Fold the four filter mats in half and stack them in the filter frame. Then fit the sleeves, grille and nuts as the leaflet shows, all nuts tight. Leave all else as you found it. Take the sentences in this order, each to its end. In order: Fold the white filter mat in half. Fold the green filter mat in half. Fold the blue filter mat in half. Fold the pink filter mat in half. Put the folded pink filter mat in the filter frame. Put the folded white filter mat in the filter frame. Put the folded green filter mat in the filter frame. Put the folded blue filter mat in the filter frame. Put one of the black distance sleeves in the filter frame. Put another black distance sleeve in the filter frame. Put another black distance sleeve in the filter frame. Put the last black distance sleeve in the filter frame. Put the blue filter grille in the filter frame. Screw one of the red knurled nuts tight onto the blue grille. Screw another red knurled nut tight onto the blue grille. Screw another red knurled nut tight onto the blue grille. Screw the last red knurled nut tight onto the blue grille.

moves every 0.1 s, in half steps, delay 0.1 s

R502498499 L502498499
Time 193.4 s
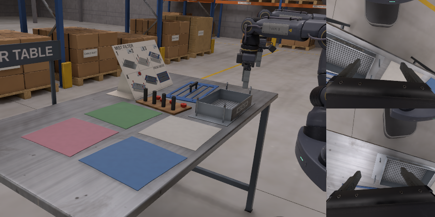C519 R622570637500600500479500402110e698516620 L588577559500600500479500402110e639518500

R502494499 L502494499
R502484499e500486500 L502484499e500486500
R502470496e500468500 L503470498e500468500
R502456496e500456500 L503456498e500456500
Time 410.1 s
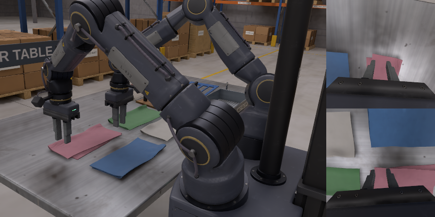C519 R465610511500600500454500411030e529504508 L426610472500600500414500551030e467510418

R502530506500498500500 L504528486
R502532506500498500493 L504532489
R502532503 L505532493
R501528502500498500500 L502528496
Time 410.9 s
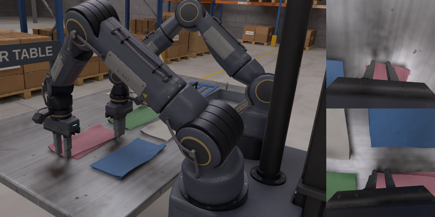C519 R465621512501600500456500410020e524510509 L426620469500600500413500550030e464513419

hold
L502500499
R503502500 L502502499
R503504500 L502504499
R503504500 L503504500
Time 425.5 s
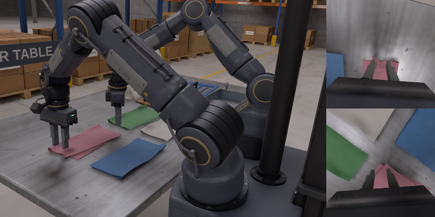C519 R463610519501600500514500401032e529509516 L424612471500600500410500544030e465512419

hold
L502498499
R502498499 L503498500500500500503
R502498499
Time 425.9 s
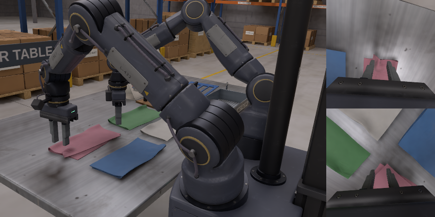C519 R463610520501600500520500402032e529509517 L424611471500600500409500542033e466511419

hold
hold
R502500499500496500500 L503498498500492503500
R501500502500492500500 L506498498500486503500
R501498502500488500500 L508498501500482500500
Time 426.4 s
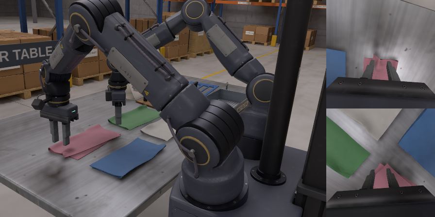C519 R463610519501600500521500402032e529509517 L424611471499600500408500540033e467510419

R501498502500486500500 L510500500500478500500
R501500502500486500500 L512500499500474500500
R501500502498484501500 L513498500500472500500
R501498502498482501500 L511498501500472500500
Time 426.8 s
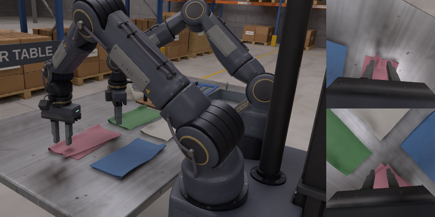C519 R463610520501600500530500404032e529510518 L426611471499600500403499525033e468509420

R500498503500482500500 L513500500500470500500
R500500503501480502500 L514500499500468500500
R500500503501480502500 L514500499500466500500
R501500504500480500500 L514498499500464500500
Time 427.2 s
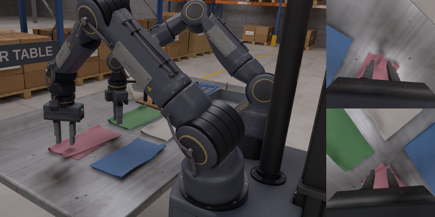C519 R462610521500600500542500409032e529511519 L428611471499600499400499504033e470508421

R500500503500478500500 L514498499500464500500
R500500503500476500500 L514500499500462500500
R500498503500476500500 L516500500501462502500
R501498504500478500500 L516498500501464502500
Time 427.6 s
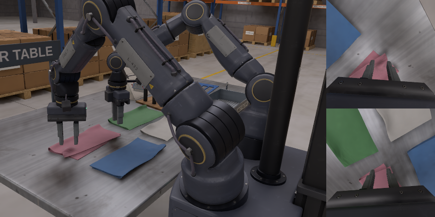C519 R462611521500600500556500417032e530512521 L431611471499600499403499477033e472506423

R502500503500478500500 L514498499500462500500
R501500502500478500500 L513498500502462499500
R500500503500478500500 L514500499500462500500
R500498503501478502500 L516500500500466500500
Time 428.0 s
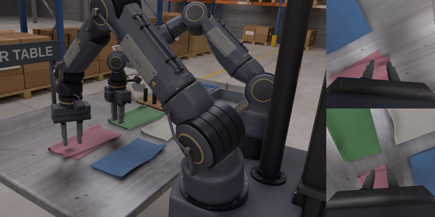C519 R462611522501600500569500428032e530513522 L434611471499600500413499451033e475504425

R500498503501480502500 L516500500500466500500
R500498503500480500500 L513498500500466500500
R500500503500480500500 L512498499500468500500
R501500502500482500500 L513498500500472500500
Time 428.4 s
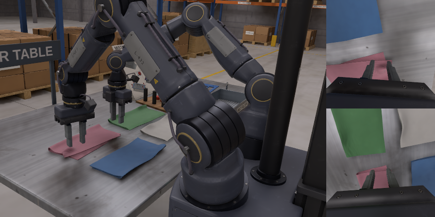C519 R461611523500600500579500439032e530513523 L436611472499600500428499431033e478503427

R501500502500484500500 L513500500500472500500
R501500502500486500500 L512500499500474500500
R501500502500486500500 L509500498500476500500
R501498502500488500500 L509498498501480502500
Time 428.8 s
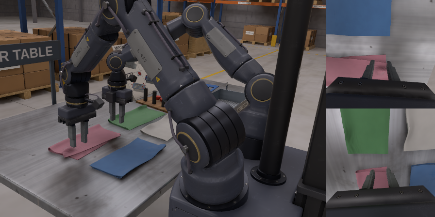C519 R461611524500600500586500449032e530514524 L438611472500600499443499418033e480502428

R500498500498490501500 L507498499501484502500
L506498501500490500500
R502500499500498500500
hold
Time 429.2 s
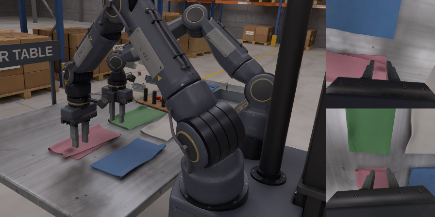C519 R461611524500600499589500455032e530515525 L440611472499600500453499412033e482501429

R502498499
R502500499 L502500499
R502508499 L502510499
R500520497 L503520498
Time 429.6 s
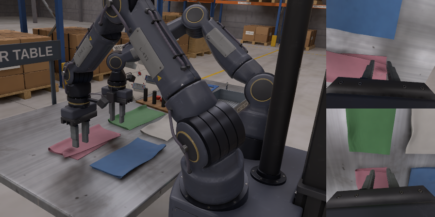C519 R461611524500600500590500456032e530515525 L440611472499600500453499411033e482501429

R499530496501502502500 L503530498502500499500
R499532496 L503532498
R499530496500502500500 L503530498
R502526496500502500500 L503524498
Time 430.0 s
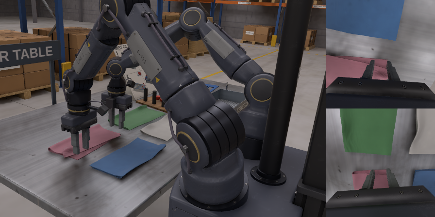C519 R461618523500600500589500455032e528517525 L440618472500600500453500412033e480504431

R502514499 L502514499
hold
R502498499
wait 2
R502500499 L502502499
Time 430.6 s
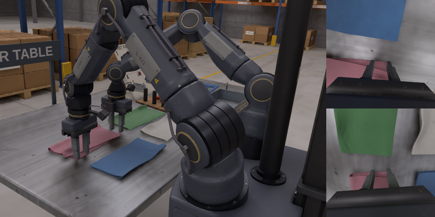C519 R461621523500600500589500454032e527519525 L440621472500600500453500412033e478506432

R502504499 L502504499
R502506499 L502506499
R502506499 L503504500
R502504499 L503504500
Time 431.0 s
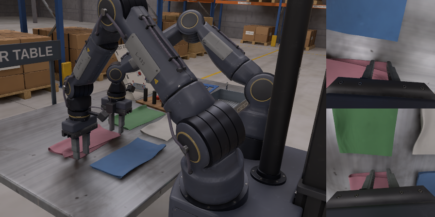C519 R461622523500600500589500454032e527519525 L440622472500600500453500412033e478506432

R502504499 L502504499500500500497
R502504499 L502506499
R502504499 L502506499
R502504499 L502506499500500500490
